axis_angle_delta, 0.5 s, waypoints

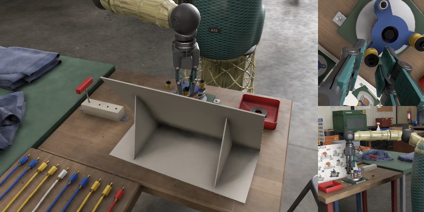R 787 42 115, 0 0 -100, -40 92 0, 26. Camera 1534 290 658, -71 -34 -62, -38 92 -7

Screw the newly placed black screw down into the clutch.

position: 0.0 0.1 0.0; rotation: -0.02 0.00 1.00 15.6; gripper: 0.0
